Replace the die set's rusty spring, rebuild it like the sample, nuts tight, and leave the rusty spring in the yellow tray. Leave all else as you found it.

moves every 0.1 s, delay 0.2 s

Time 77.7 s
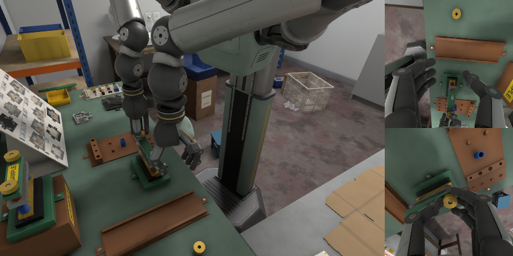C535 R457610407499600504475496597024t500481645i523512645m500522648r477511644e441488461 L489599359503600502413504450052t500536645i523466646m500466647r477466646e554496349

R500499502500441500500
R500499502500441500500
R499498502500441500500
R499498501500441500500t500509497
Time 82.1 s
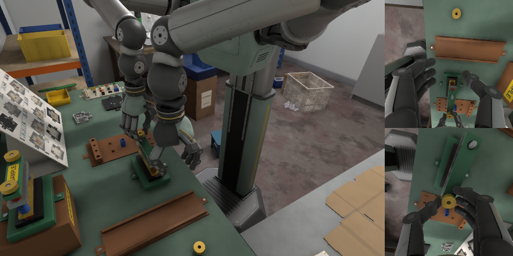C535 R457610408498600497442496418025t500478645i523516646m500521647r477517646e422513469 L489599359503600502413504451052t500536645i523466646m500466647r477466646e554496349

R499498500499485500500t500527487i500492498m500479493r500492498
R498498498500466500500t500523489i500499500m500478492r500499500e502490501
R498498497500449500500t500519492i500501502m500478493r500501502
R499498497500442500500t500516493i500503502m500481494r500503502
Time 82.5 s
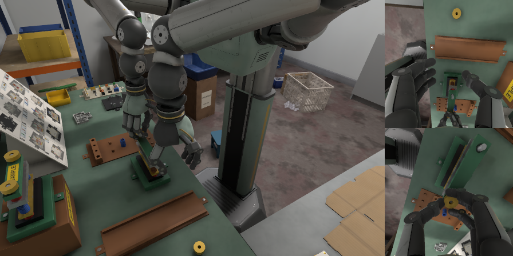C535 R457610409498600496457496410022t500484643i523502641m500523647r477504641e422513469 L489599359503600502413504451052t500536645i523466646m500466647r477466646e554496349

R499498497500441500500t500514495i500504503m500483495r500504502e503489500
R500498498500440499500t500512495i500504502m500486496r500504501
R501499498500440499500t500510496i500505501m500487496r500505501e507487497
R502499498500440500500t500508497i500504501m500489497r500505501
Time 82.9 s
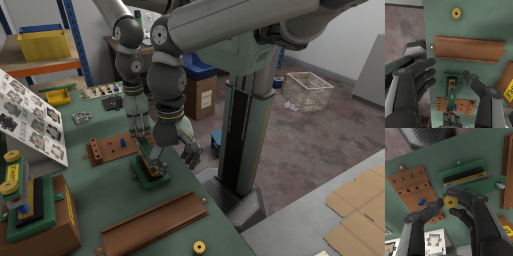C535 R456610409501600496540496408023t500482644i523505643m500523647r477507643e423507470 L489599359503600502413504451052t500536645i523466646m500466647r477466646e554496349

R502498499500440500500i500504501m500487496r500504501
R502499499500439500500t500509497i500502501m500486496r500501501e512485492
R502499499500439500500t500513495i500499500m500485495r500499500
R503498500500439500500t500515494i500498499r500497499
